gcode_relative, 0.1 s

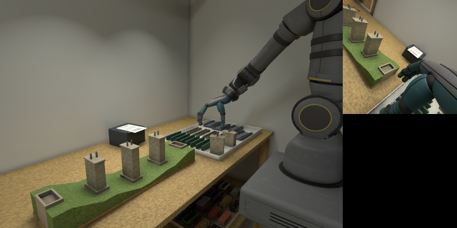R 379 -30 972, -5 28 -96, 94 34 5, 66, tips 13 -1 105, 18 78 105, 3 78 105. Base. Camera 6 622 1181, 64 -74 -23, -76 -65 -1

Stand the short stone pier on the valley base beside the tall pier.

G91 G1 X-2.3 Y-6.4 Z-4.1 A0.1 B-0.3 C0.3 S66.8
